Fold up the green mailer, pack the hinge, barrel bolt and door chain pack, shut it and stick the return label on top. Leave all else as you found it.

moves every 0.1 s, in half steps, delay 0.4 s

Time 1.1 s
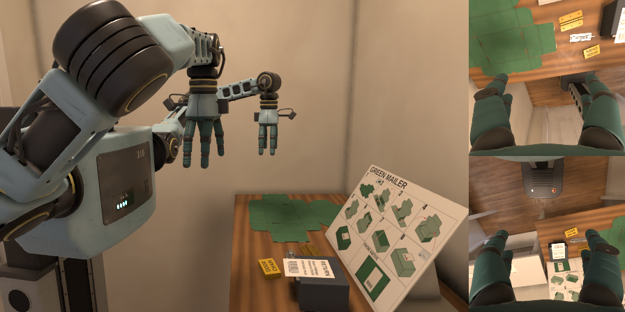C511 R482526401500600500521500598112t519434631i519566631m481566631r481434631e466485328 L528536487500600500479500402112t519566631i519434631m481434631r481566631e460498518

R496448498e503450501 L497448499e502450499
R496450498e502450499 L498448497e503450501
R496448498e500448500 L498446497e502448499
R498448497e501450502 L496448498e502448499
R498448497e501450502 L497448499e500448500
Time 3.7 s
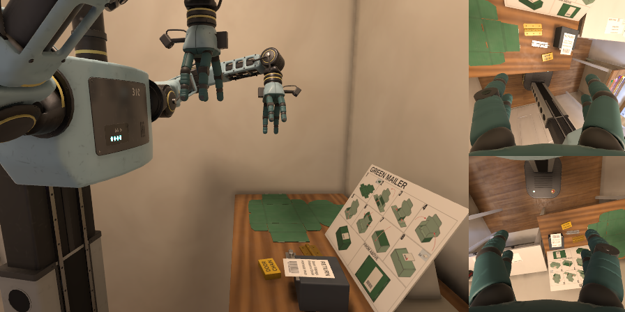C511 R482495401500600500521500598112t519434631i519566631m481566631r481434631e466454327 L531519466498586449515450415112t519566631i519434631m481434631r481566631e462485523

L587518425344404685500
L598554452346416695500
L600590474370420673500e476638442
L593620491421422634500e489594450
L572642500484428602500e503552465
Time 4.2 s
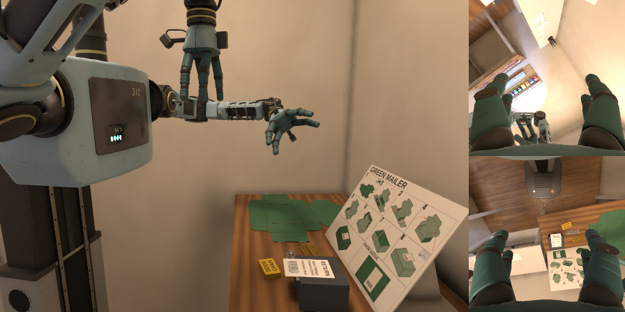C511 R482495401500600500521500598112t519434631i519566631m481566631r481434631e466454327 L542520437521508403593467517112t519566631i519434631m481434631r481566631e461517522

L533662500533450586500e514524478
L488674489561476585500e522512483
L446676480565500591500e531508482
L430664477550506601500
L438642486532492610500e566508461
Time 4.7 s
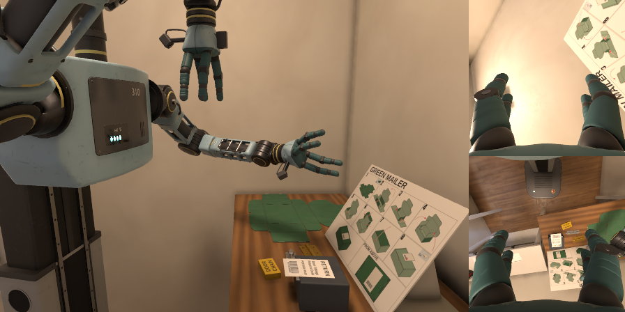C511 R482495401500600500521500598112t519434631i519566631m481566631r481434631e466454327 L564541434577500436541576550112t519566631i519434631m481434631r481566631e459537513

L458612499520468609500e582502450
L475580509520450602500e591496445
L479550516524442587500e588486444
L480524520530444574500e582480446
L481504525533448560500e571476451
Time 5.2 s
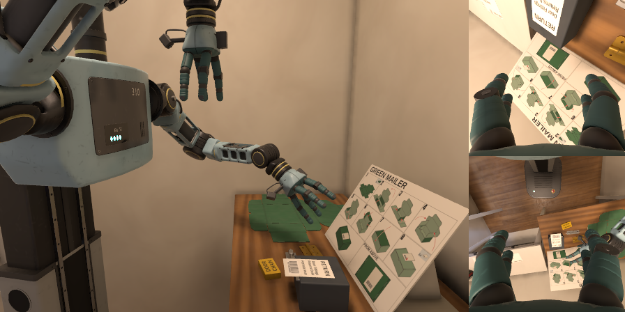C511 R482495401500600500521500598112t519434631i519566631m481566631r481434631e466454327 L555576432558565451492565576112t519566631i519434631m481434631r481566631e466539509

L483490525534454547500e562474456
L487482523531462537500e552474463
L490480521527470526500e541476471
L493482514519478518500e528482477
L495488511512486511500
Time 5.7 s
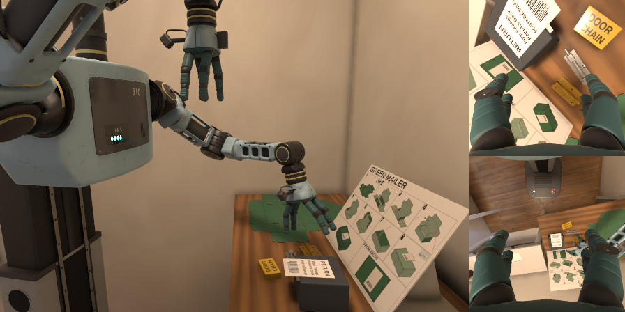C511 R482495401500600500521500598112t519434631i519566631m481566631r481434631e466454327 L549588436515597482429523566112t519566631i519434631m481434631r481566631e485535496

hold
L497496499503498501500
hold
hold
hold
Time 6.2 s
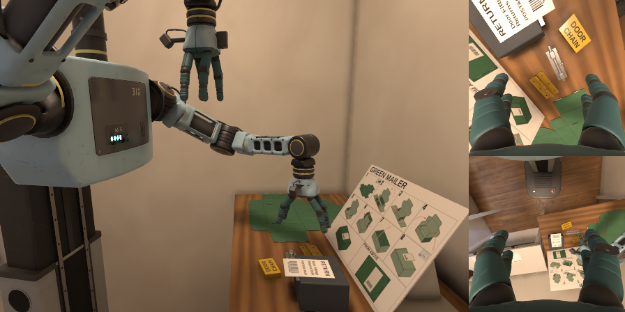C511 R482495401500600500521500598112t519434631i519566631m481566631r481434631e466454327 L547585440500600499415500553112t519566631i519434631m481434631r481566631e491531492

hold
hold
L496498498
L494496499
hold
L496498498
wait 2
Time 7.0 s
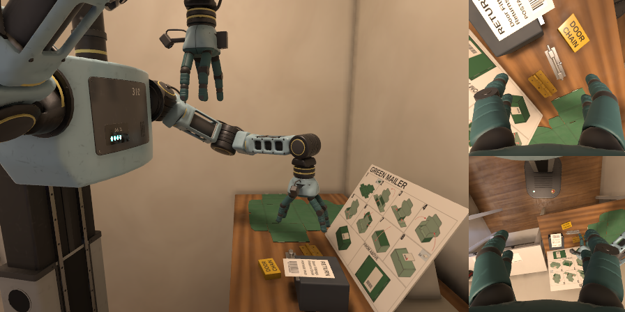C511 R482495401500600500521500598112t519434631i519566631m481566631r481434631e466454327 L547585440500600500415500553112t519566631i519434631m481434631r481566631e491531492

hold
B500501501
B502506509
B505516522
B508527537
B510536550
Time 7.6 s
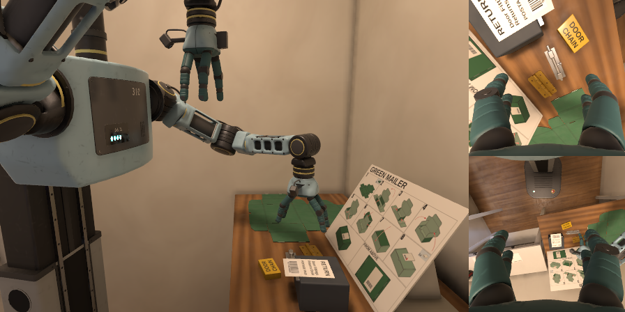C511 R482495401500600500521500598112t519434631i519566631m481566631r481434631e466454327 L547585440500600500415500553112t519566631i519434631m481434631r481566631e491531492

B512544560
B513550568
B514553573
B514553574
B513552571
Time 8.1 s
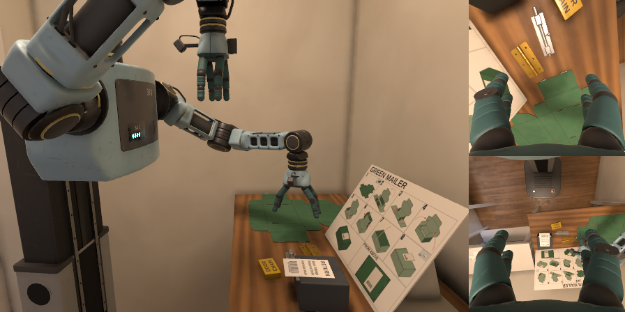C511 R489495425499600500506500600112t519434631i519566631m481566631r481434631e484454351 L548585473500600500408500540112t519566631i519434631m481434631r481566631e484531517

B512548566
B511542558
B509534547
B507524534
B504513519
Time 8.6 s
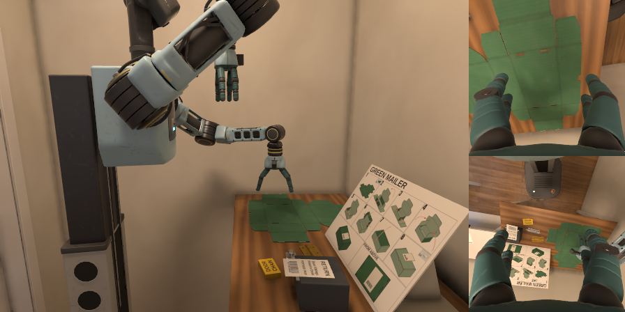C511 R493495468500600500482500598112t519434631i519566631m481566631r481434631e504454389 L538585529500600500401500517112t519566631i519434631m481434631r481566631e468531552

hold
hold
hold
hold
hold
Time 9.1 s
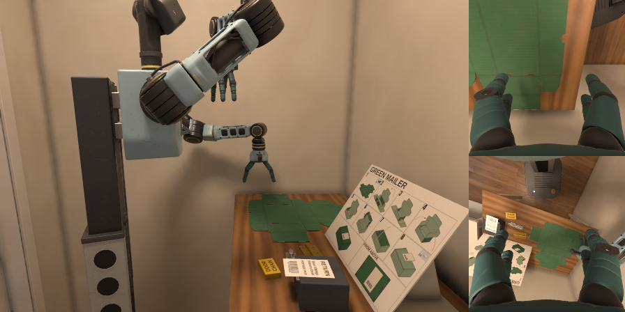C511 R490495491500600500469500595112t519434631i519566631m481566631r481434631e513454418 L527585557500600500400500504112t519566631i519434631m481434631r481566631e452532574

hold
hold
hold
hold
hold
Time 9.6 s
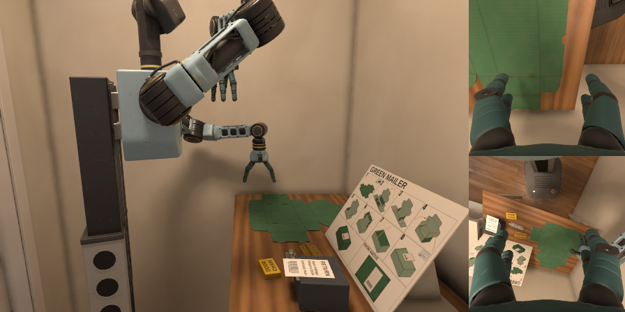C511 R490495490500600500470500595112t519434631i519566631m481566631r481434631e513454418 L527585557500600500400500504112t519566631i519434631m481434631r481566631e452531573

hold
hold
hold
R499500498
R501504502504498502500
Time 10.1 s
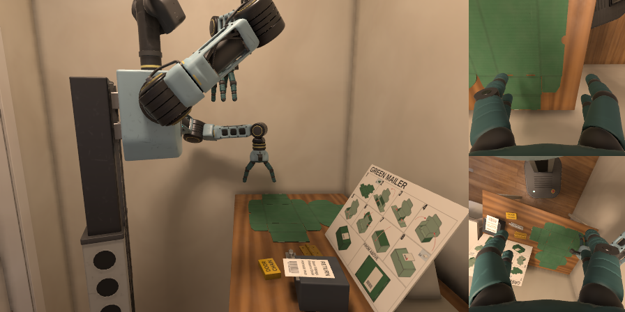C511 R490495490500600500470500595112t519434631i519566631m481566631r481434631e513454418 L527585556500600500400500504112t519566631i519434631m481434631r481566631e452531574

R504510509506494506500e518524502
R507516517511490509500e529540505
R510522527516486513500e538556506
R513528534523484516500e543572507
R518534541529482519500e548590507
R522538548533482521500e548606504
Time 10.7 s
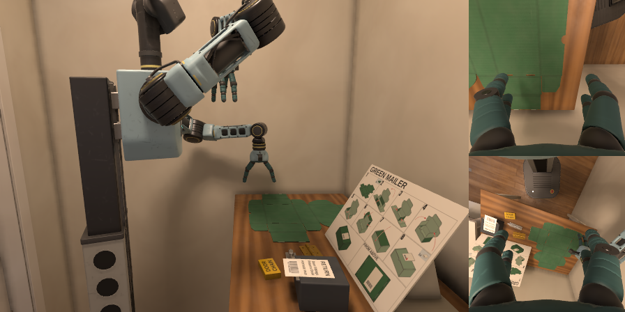C511 R490496491498600502468497595112t519434631i519566631m481566631r481434631e515457419 L527585556500600500400500504112t519566631i519434631m481434631r481566631e452531574

R527544552539484522500e545624503
R534548554543488525500e538636499
R542554556547492524500e528650498
R551560555549498523500e514664488
R559570550550506522500e498672482
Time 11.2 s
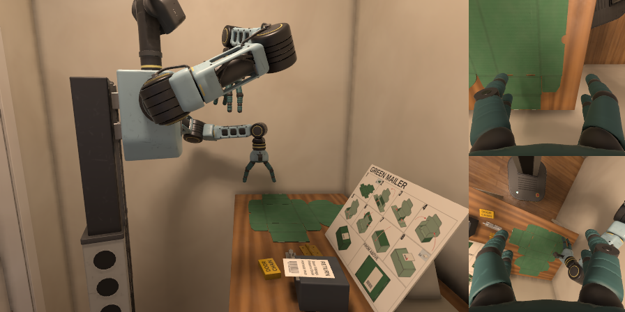C511 R494503501483597519458475587112t519434631i519566631m481566631r481434631e524476421 L527585556500600500400500504112t519566631i519434631m481434631r481566631e452531574

R568584541547514520500e480674477
R578598530543520517500e461672470
R583612517538526513500e444666465
R584630500533532510500e426658458
R580644483525538505500e411646453
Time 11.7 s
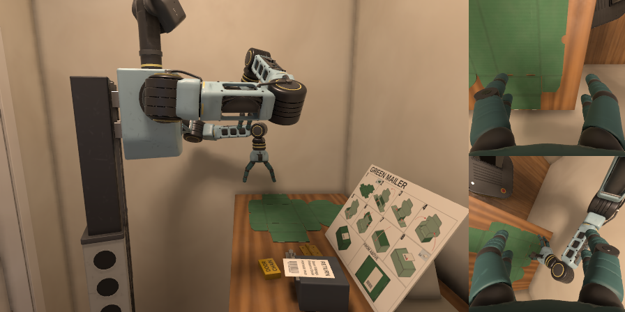C511 R504515514466580549463440571112t519434631i519566631m481566631r481434631e527511419 L527585556500600500400500504112t519566631i519434631m481434631r481566631e452531574

R573658466516540502500e399630452
R563666451507540500500e393612451
R549672436499538498500e389594451
R535670426493534497500e391576452
R521660419488530496500e396558456
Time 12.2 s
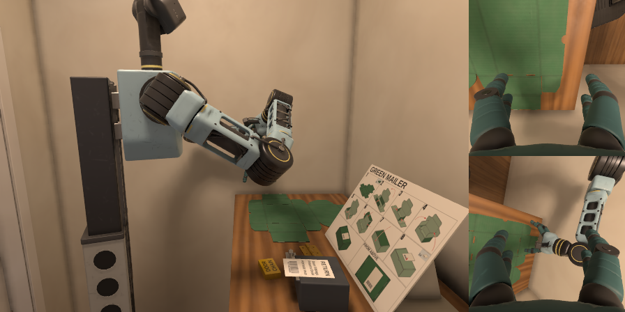C511 R522541517472561574483421559112t519434631i519566631m481566631r481434631e511543410 L527585556500600500400500504112t519566631i519434631m481434631r481566631e452531574

R508646418485526496500e404544460
R499628422484522494500e415532465
R493606428484516494500e431522471
R490582442486512497500e447514478
R490558456489508498500e462508487
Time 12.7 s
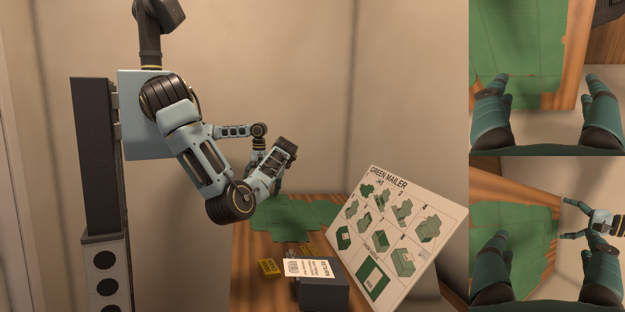C511 R532576503492563578497422563112t519434631i519566631m481566631r481434631e488560400 L527585556500600500400500504112t519566631i519434631m481434631r481566631e452531574

R492534474
hold
hold
hold
hold
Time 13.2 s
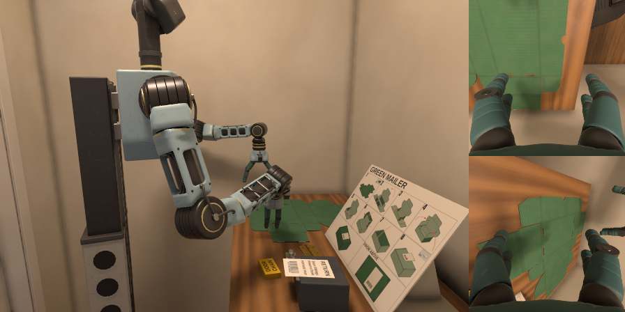C511 R531596490502570572502428570112t519434631i519566631m481566631r481434631e477563395 L527585556500600500400500504112t519566631i519434631m481434631r481566631e452531573

hold
hold
R498496497
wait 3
R499500498t500503500i500497500m500497500r500503500 L513538498
R499502498t500512500i500488500m500488500r500512500 L531578499
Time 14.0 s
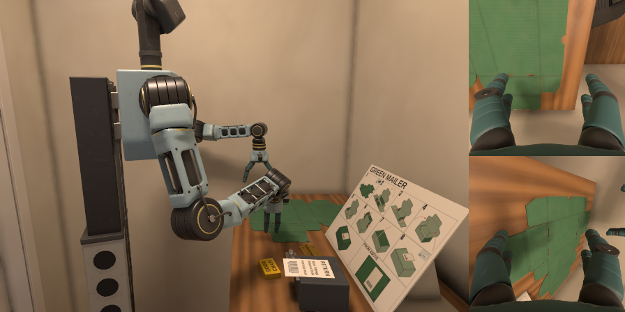C511 R531597489502571571502429570112t519434631i519566631m481566631r481434631e476563395 L527585556500600500400500504112t519566631i519434631m481434631r481566631e452531573

L543608500500498500500
R499504498t500511500i500489500m500489500r500511500 L548614500
Rt500511499i500490499m500490499r500510499 L545612499502498499500
R497502499t500511500i500489500m500489500r500511500 L538604499
R497502499t500511500i500489500m500489500r500511500 L523580499
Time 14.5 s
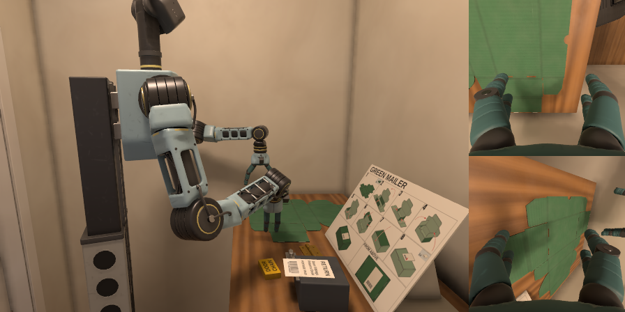C511 R531597489502571571502429571108t519438631i519562632m481562631r481438632e476563394 L529590556500600500400500504112t519566631i519434631m481434631r481566631e454533571

Rt500505500i500489500m500489500r500511500 L512552499
R499502498t500505500i500496500m500496500r500504500 L502526499
R499502498t500504500i500496500m500496500r500504500 L494512499
R499504498t500508499i500490499m500490499r500510499 L478506500
R500504500t500502500i500498500m500498500r500502500 L461506499
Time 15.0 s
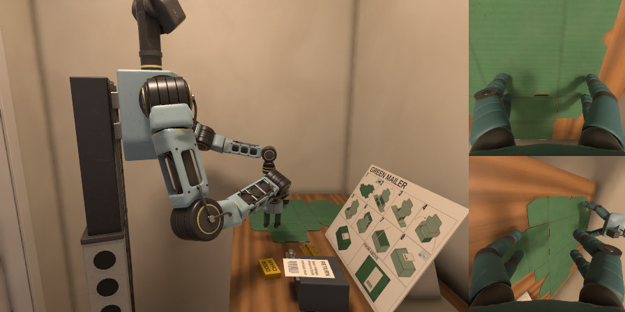C511 R531598489502571571502429570070t519458631i519544631m481544631r481456631e476563395 L538615556499600500400499503112t519566631i519434631m481434631r481566631e465539558

R500504500500502500500t500508499i500487498m500487498r500513498 L436506501
Rt500498500i500503500m500503500r500497500 L413506502
R497502499t500497500i500503500m500503500r500497500 L394506503i500502501
R497502499 L384508502m500502501e402496558
R497504499 L380508503498502501500
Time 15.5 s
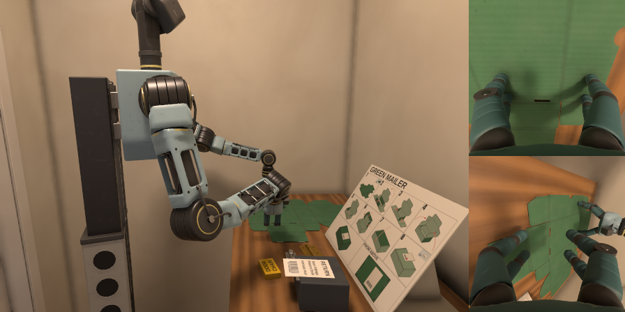C511 R531599489502570571502429570055t519464631i519536631m481536631r481464631e476563395 L535616556500600500400500503112t519566631i519433631m481433631r481566631e460540561

L379508501i500503501
R500502500 L383508501m500502501
R500502500 L390506501m500503501
R500502500 L405506501i500504501
R497502499 L423504500
